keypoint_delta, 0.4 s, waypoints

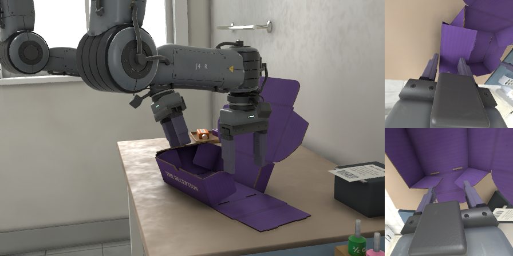R 104 292 970, 1 100 0, 86 -1 52, 70. L -41 293 1181, 31 92 -26, 44 -38 -82, 50. Base. Camera 1182, -1 21 98, 100 3 0

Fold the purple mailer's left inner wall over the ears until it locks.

R493518500546499529450501471 L500502500501498499497501506 B500500500
